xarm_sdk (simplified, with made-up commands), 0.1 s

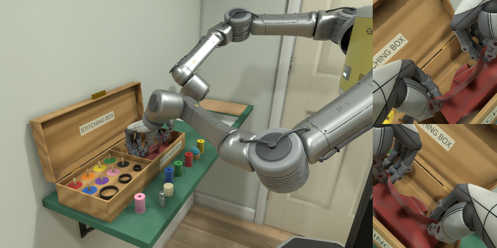R 716 -18 46, 4 0 -100, 100 -6 4, 0, tips 18 47 133, 25 60 136, 6 59 135, -11 54 131. L 753 114 51, 3 -1 -100, -88 47 -3, 0, tips 18 -48 132, 24 -63 135, 6 -59 135, -11 -58 131. Base. Camera 490 875 498, 14 -91 -39, -99 -17 3
right.set_servo_cartesian([716.2, -17.7, 46.3, 177.8, -0.2, 86.4])
right.set_gripper_position(0)
right.move_thumb(18.1, 47.4, 133.2)
right.move_index(25.1, 59.7, 135.8)
right.move_middle(6.0, 58.6, 134.7)
right.move_ring(-11.4, 54.1, 131.1)
left.set_servo_cartesian([753.0, 114.4, 51.3, -178.2, 0.0, -117.8])
left.set_gripper_position(0)
left.move_thumb(18.4, -48.4, 132.1)
left.move_index(24.1, -63.1, 135.0)
left.move_middle(5.8, -59.5, 134.6)
left.move_ring(-11.0, -57.5, 131.2)
base.move(0.0, 0.0, 0.0)

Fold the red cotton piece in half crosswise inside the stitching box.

right.set_servo_cartesian([716.5, -17.9, 46.4, 177.8, -0.2, 86.4])
right.set_gripper_position(34)
right.move_thumb(16.1, 39.4, 134.3)
right.move_index(25.1, 61.7, 135.8)
right.move_middle(6.0, 62.6, 135.7)
right.move_ring(-11.4, 63.1, 131.1)
left.set_servo_cartesian([753.3, 114.7, 51.9, -178.3, 0.1, -117.8])
left.move_thumb(18.4, -58.8, 128.3)
left.move_index(23.2, -56.0, 131.7)
left.move_middle(5.7, -55.8, 132.9)
